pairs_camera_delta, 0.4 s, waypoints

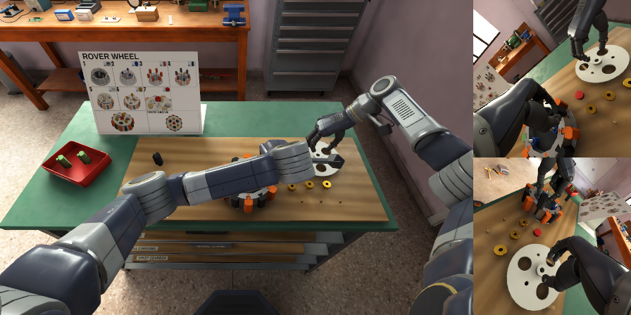R 285 -34 728, -1 61 79, -100 -1 -1, 38, tips 15 20 125, 24 73 125, 6 73 125, -10 40 66, -21 39 59. L 115 30 632, -1 56 83, 0 83 -56, 11, tips 15 -27 124, 16 -59 125, 7 -45 63, -10 -43 56, -22 -42 51. Base. Head 0 52. Camera 637, 0 -61 -79

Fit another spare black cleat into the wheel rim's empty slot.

R: position x=+0 y=+0 z=+0 rotation rx=+0.0 ry=+0.1 rz=-0.1 thumb thumb_x=+0 thumb_y=+0 thumb_z=+0 index index_x=+0 index_y=+0 index_z=+0 middle middle_x=+0 middle_y=+0 middle_z=+0 ring ring_x=+0 ring_y=+1 ring_z=-1 little little_x=+0 little_y=+0 little_z=-1 | L: position x=+0 y=+7 z=-1 rotation rx=+0.1 ry=-0.1 rz=-0.1 grip=-11 thumb thumb_x=+2 thumb_y=-18 thumb_z=-6 index index_x=+3 index_y=+19 index_z=-7 middle middle_x=+0 middle_y=+1 middle_z=+0 ring ring_x=+0 ring_y=+1 ring_z=+0 little little_x=+1 little_y=+1 little_z=+0 | base forward=+0 left=+0 turn_left=+0.0 | head pan=+0.1 tilt=+0.0
